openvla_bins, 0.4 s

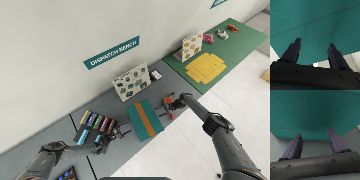R 215 207 844, -79 45 41, -47 -88 7, 64. L -56 324 785, 89 -36 27, -35 -93 -10, 67. Base. Head 0 64. Camera 1003, 0 -44 -90

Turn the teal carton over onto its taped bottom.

126 128 127 115 132 137 174 127 127 133 131 129 124 182 128 128 128 128 128
